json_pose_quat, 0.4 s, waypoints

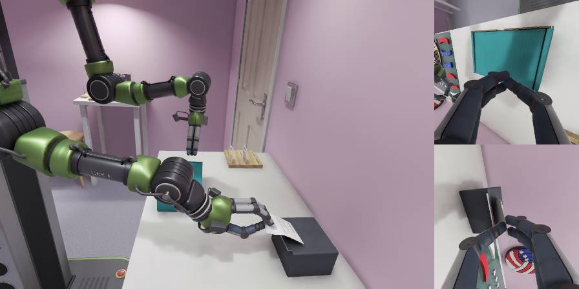R 635 -285 938, 98 0 -17, 17 0 98, 0, tips 0 -7 145, 12 5 146, -12 7 146. L 470 66 949, -10 -52 -85, 6 85 -53, 0, tips 0 3 143, 12 -3 146, -12 -6 146. Base. Camera 455 -699 1304, 12 91 -39, 99 -10 7
{"right": {"position": [0.635, -0.285, 0.938], "rotation": [0.453, 0.541, 0.543, 0.456], "gripper": 0.000, "thumb": [0.000, -0.007, 0.145], "index": [0.012, 0.005, 0.146], "middle": [-0.012, 0.007, 0.146]}, "left": {"position": [0.470, 0.066, 0.949], "rotation": [0.041, -0.042, -0.961, 0.272], "gripper": 0.000, "thumb": [0.000, 0.003, 0.143], "index": [0.012, -0.003, 0.146], "middle": [-0.012, -0.006, 0.146]}, "base": [0.000, 0.000, 0.000]}

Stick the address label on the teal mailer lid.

{"right": {"position": [0.573, -0.220, 0.962], "rotation": [0.451, 0.546, 0.545, 0.448], "thumb": [0.000, 0.000, 0.141], "index": [0.012, -0.001, 0.143], "middle": [-0.012, 0.001, 0.143]}, "left": {"position": [0.470, 0.066, 0.948], "thumb": [0.000, 0.004, 0.143], "index": [0.012, -0.004, 0.146], "middle": [-0.012, -0.005, 0.146]}}
